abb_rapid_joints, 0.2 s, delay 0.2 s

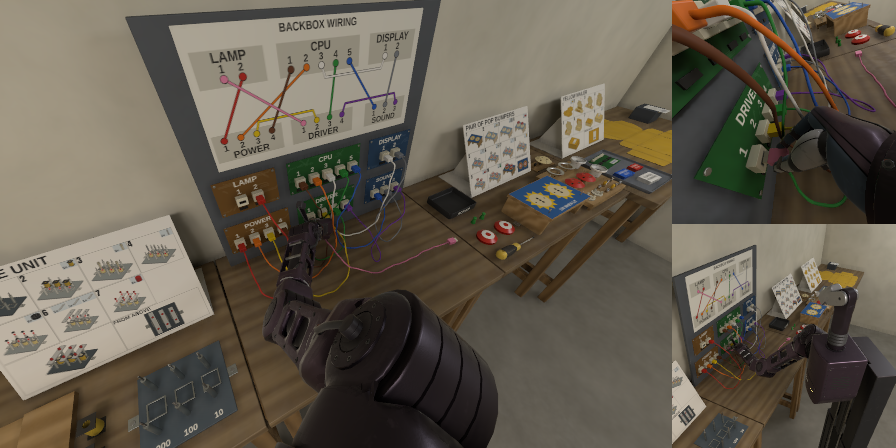R joints 37 12 73 59 -55 -31 109, 426 -648 970, 68 -50 -53, -69 -69 -23, 6, tips 5 25 106, 13 50 107, 5 38 53, -8 36 47, -19 35 43. Torso joints 851. Base. Head -65 43. Camera 85 -78 1578, 31 -66 -68, -90 -43 0
MoveAbsJ [36.8,12.3,73.0,59.4,-54.9,-31.1,108.8], vmax, fine, tool0;
g_MoveTo 6.1;
Set_thumb [5.0,25.4,106.2];
Set_index [13.0,50.2,107.1];
Set_middle [5.4,38.1,52.9];
Set_ring [-8.5,36.3,46.6];
Set_little [-18.7,35.3,42.6];
Set_torso [851.2];
Set_base [0.0,0.0,0.0];
Set_head [-64.8,43.1];

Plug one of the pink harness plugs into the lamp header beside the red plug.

MoveAbsJ [38.2,12.3,73.3,58.8,-58.6,-32.9,111.0], vmax, fine, tool0;
g_MoveTo 0.0;
Set_thumb [14.9,58.7,94.8];
Set_index [18.4,21.1,94.6];
Set_middle [5.3,38.1,52.9];
Set_ring [-8.6,36.4,46.2];
Set_little [-18.5,35.4,42.7];
Set_base [-0.1,-0.1,0.0];
